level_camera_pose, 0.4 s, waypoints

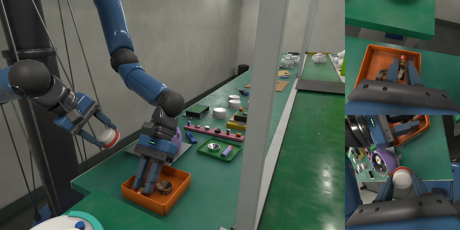R -194 260 539, 47 79 39, -54 61 -58, 49. L -80 359 442, -32 79 -52, -85 0 52, 24. Base. Camera 383, -1 36 93, 100 2 0
R452565385547579539446561442049 L480590361468579448415500552024 B500500500

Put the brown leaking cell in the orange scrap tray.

R452565385547579539446561442041 L480589361468579448415501553032
